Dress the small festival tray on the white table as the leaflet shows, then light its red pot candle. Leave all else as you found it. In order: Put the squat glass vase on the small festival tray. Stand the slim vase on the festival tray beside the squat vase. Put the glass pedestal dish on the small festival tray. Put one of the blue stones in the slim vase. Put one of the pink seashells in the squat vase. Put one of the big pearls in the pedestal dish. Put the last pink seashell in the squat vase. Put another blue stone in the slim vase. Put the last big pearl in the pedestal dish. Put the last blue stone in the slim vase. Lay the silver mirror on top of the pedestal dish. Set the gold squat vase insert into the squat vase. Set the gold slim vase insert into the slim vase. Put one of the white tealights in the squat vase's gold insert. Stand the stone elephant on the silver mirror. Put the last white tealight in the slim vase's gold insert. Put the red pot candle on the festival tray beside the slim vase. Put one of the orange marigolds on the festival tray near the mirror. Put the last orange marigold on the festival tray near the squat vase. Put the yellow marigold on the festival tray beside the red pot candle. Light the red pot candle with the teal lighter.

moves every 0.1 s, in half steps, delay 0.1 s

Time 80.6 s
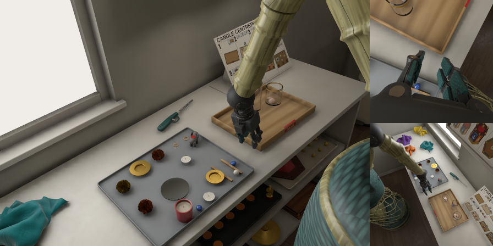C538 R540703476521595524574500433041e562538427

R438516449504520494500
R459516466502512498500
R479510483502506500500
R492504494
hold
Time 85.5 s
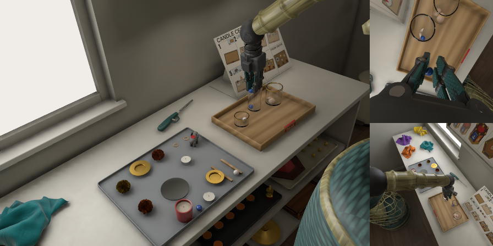C538 R559677540505600505573500432018e626553466

R532506587492498508500e538558546
R527520575494498508500e526558541
R518526547496498504500e513542529
R507524518
R498512502
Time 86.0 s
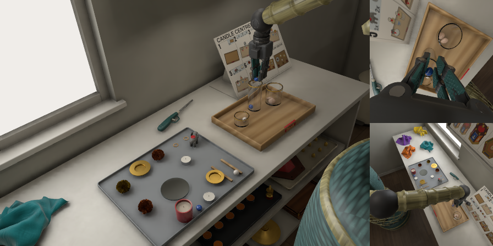C538 R565682556500600499574499433018e631565475

R498502498
hold
R500500498
hold
R502498496
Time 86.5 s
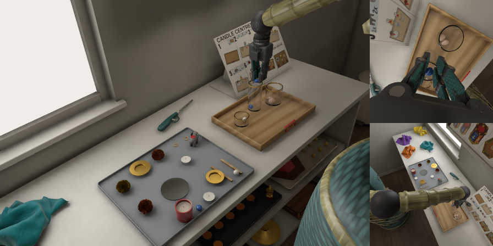C538 R565683556500600500574500433018e631566475

R504498494500500502514
R504498496
R502498498500500500500
hold
hold
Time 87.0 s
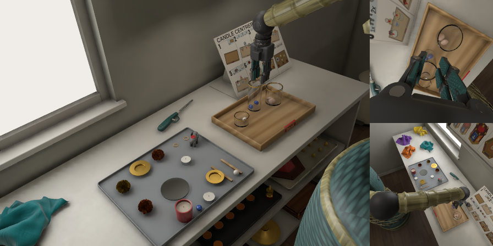C538 R566683556500600500574500433032e632565475

hold
hold
hold
hold
hold
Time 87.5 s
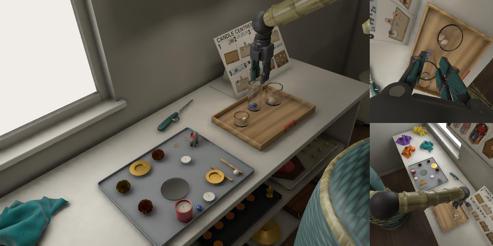C538 R566683556500600500574500433032e632565475

hold
hold
hold
hold
hold
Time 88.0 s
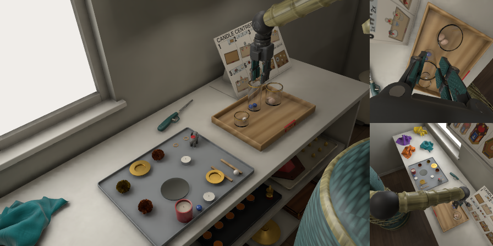C538 R566683556500600500574500433032e632565475

hold
hold
R495488488
R489476472498500502500
R477478441496502504500e513476479
